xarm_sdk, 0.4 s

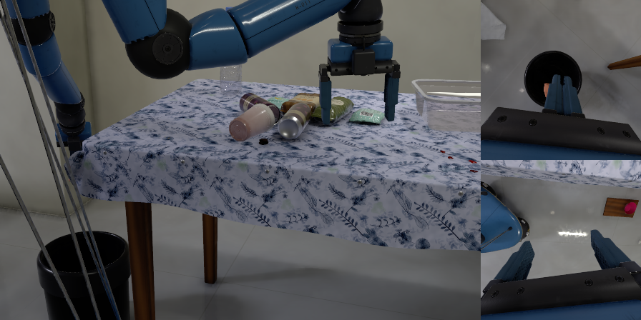R 531 -286 907, 10 3 -99, 86 -50 7, 94. L 242 583 595, 12 45 -88, 97 -25 0, 5. Camera -62 -963 1145, 45 82 -34, 88 -48 1
right.set_servo_cartesian([531.0, -286.1, 906.7, 176.0, -4.2, 60.3])
right.set_gripper_position(850)
left.set_servo_cartesian([242.0, 583.2, 595.1, -180.0, -27.9, 75.6])
left.set_gripper_position(45)

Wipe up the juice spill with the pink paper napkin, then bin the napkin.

right.set_servo_cartesian([531.2, -286.2, 906.6, 176.0, -4.2, 60.3])
left.set_servo_cartesian([231.8, 581.3, 570.9, -180.2, -27.0, 76.0])
left.set_gripper_position(21)
